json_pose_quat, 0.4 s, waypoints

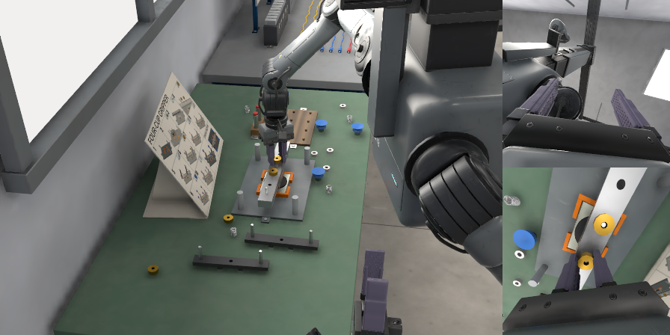R 233 -669 84, 0 0 -100, 96 29 0, 26. L 175 293 515, -10 -30 95, 20 93 32, 94. Base. Camera 378 992 1191, -3 -83 -56, -100 7 -4
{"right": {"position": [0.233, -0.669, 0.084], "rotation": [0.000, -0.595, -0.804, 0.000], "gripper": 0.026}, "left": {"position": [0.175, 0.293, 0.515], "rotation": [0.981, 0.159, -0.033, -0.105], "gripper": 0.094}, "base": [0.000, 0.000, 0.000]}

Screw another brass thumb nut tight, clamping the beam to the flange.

{"right": {"rotation": [0.000, -0.597, -0.802, 0.000], "gripper": 0.041}}
